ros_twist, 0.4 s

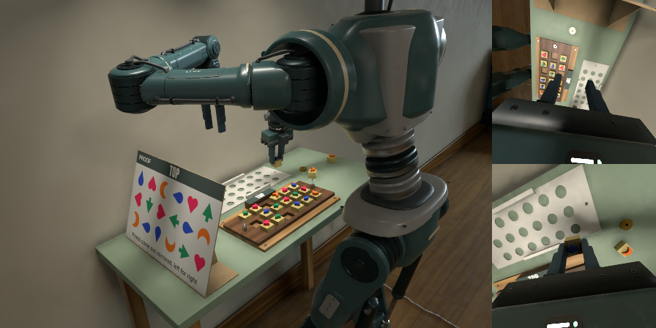R 475 -162 94, 16 -3 -99, -18 -98 0, 28. L 411 148 321, 0 1 -100, 100 -2 0, 46. Base. Camera -374 764 628, 68 -62 -40, -70 -71 -9

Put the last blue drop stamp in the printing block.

right_twist: {linear: {x: -0.124, y: 0.203, z: -0.001}, angular: {x: 0.01, y: 0.00, z: 0.15}}
right_gripper: {position: 0.026}
left_twist: {linear: {x: 0.000, y: 0.000, z: 0.000}, angular: {x: 0.00, y: 0.00, z: 0.00}}
left_gripper: {position: 0.046}
cmd_vel: {linear: {x: 0.000, y: 0.000}, angular: {z: 0.000}}
